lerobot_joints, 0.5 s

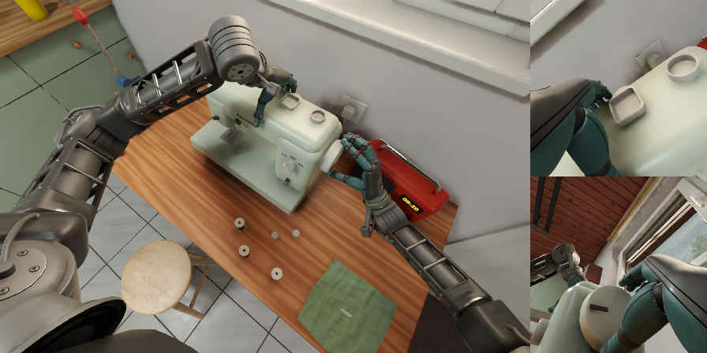R joints 68 22 -105 66 -126 -70 -136, 556 71 220, 1 100 0, 24 -1 97, 96, tips 15 -10 124, 21 105 125, 4 106 126, -12 103 122. L joints 54 54 -39 114 53 -89 41, 560 270 271, -1 0 -100, -100 2 1, 96, tips 17 28 113, 21 -123 113, 4 -119 118, -12 -120 114. Torso joints 462. Camera 211 39 687, 37 28 -89, 60 -80 0
{"right_j1.pos": 67.7, "right_j2.pos": 21.6, "right_j3.pos": -104.9, "right_j4.pos": 66.3, "right_j5.pos": -126.0, "right_j6.pos": -70.3, "right_j7.pos": -136.1, "right_grip.pos": 100, "right_thumb_x.pos": 14.5, "right_thumb_y.pos": -10.3, "right_thumb_z.pos": 123.6, "right_index_x.pos": 21.2, "right_index_y.pos": 104.6, "right_index_z.pos": 124.6, "right_middle_x.pos": 4.2, "right_middle_y.pos": 106.0, "right_middle_z.pos": 125.7, "right_ring_x.pos": -12.4, "right_ring_y.pos": 103.3, "right_ring_z.pos": 122.0, "left_j1.pos": 54.2, "left_j2.pos": 54.1, "left_j3.pos": -38.7, "left_j4.pos": 113.5, "left_j5.pos": 52.9, "left_j6.pos": -89.5, "left_j7.pos": 40.5, "left_grip.pos": 100, "left_thumb_x.pos": 16.7, "left_thumb_y.pos": 28.5, "left_thumb_z.pos": 113.4, "left_index_x.pos": 21.1, "left_index_y.pos": -123.4, "left_index_z.pos": 113.1, "left_middle_x.pos": 3.7, "left_middle_y.pos": -119.4, "left_middle_z.pos": 118.0, "left_ring_x.pos": -12.5, "left_ring_y.pos": -120.2, "left_ring_z.pos": 113.6, "t1.pos": 462.5}

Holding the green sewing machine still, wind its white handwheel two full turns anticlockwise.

{"right_j1.pos": 67.6, "right_j2.pos": 32.6, "right_j3.pos": -101.9, "right_j4.pos": 90.2, "right_j5.pos": -100.2, "right_j6.pos": -42.1, "right_j7.pos": -126.1, "right_grip.pos": 100, "right_thumb_x.pos": 14.6, "right_thumb_y.pos": -11.3, "right_thumb_z.pos": 123.9, "right_index_x.pos": 21.5, "right_index_y.pos": 106.1, "right_index_z.pos": 124.3, "right_middle_x.pos": 4.3, "right_middle_y.pos": 105.8, "right_middle_z.pos": 125.6, "right_ring_x.pos": -12.3, "right_ring_y.pos": 106.8, "right_ring_z.pos": 122.0, "left_j1.pos": 53.4, "left_j2.pos": 54.3, "left_j3.pos": -39.0, "left_j4.pos": 113.7, "left_j5.pos": 52.0, "left_j6.pos": -88.3, "left_j7.pos": 40.9, "left_grip.pos": 100, "left_thumb_x.pos": 15.5, "left_thumb_y.pos": 27.3, "left_thumb_z.pos": 113.9, "left_index_x.pos": 20.7, "left_index_y.pos": -119.0, "left_index_z.pos": 115.6, "left_middle_x.pos": 3.5, "left_middle_y.pos": -116.3, "left_middle_z.pos": 119.0, "left_ring_x.pos": -12.5, "left_ring_y.pos": -118.3, "left_ring_z.pos": 114.6, "t1.pos": 462.0}
